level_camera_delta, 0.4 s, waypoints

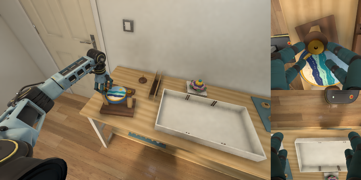R 425 311 35, 0 100 0, -94 0 34, 112, tips 19 -66 131, 19 66 131, -19 66 131, -19 -66 131. L -186 502 494, 0 100 0, 44 0 90, 37, tips 19 27 131, 19 -27 131, -19 -27 131, -19 27 131. Base. Head 20 46. Camera 681, 0 72 70, 100 0 0

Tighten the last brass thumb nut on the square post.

R500500500 L499500518500379501501t500500500i500499500m500500499r500500500 B499500501 E500500
